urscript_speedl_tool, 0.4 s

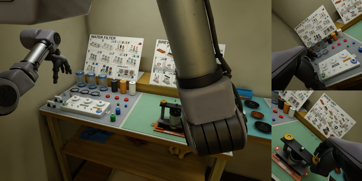R 245 413 647, 1 100 -1, 22 1 98, 31, tips 16 24 124, 23 70 126, 5 69 126, -12 42 60, -27 38 55. L -354 333 774, 0 100 0, -18 0 -98, 96, tips 15 12 123, 26 -105 124, 5 -106 125, -16 -106 122, -40 -102 103. Base. Camera 569, 0 47 88, 100 -1 0

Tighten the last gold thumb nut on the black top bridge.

speedl(in_tool([-0.001, -0.002, 0.001, 0.00, 0.00, -1.98]), a=5) # right
rq_move(171) # right
set_thumb([-0.003, -0.002, 0.000]) # right
set_index([0.000, 0.000, 0.000]) # right
set_middle([0.000, 0.000, 0.000]) # right
set_ring([0.001, -0.005, 0.009]) # right
set_little([0.000, 0.001, 0.006]) # right
speedl(in_tool([0.000, 0.000, 0.000, 0.00, 0.00, 0.00]), a=5) # left
rq_move(0) # left
set_thumb([0.000, 0.000, 0.000]) # left
set_index([0.000, 0.000, 0.000]) # left
set_middle([0.000, 0.000, 0.000]) # left
set_ring([0.000, 0.000, 0.000]) # left
set_little([0.000, 0.000, 0.000]) # left
set_base([0.000, 0.000, 0.000])
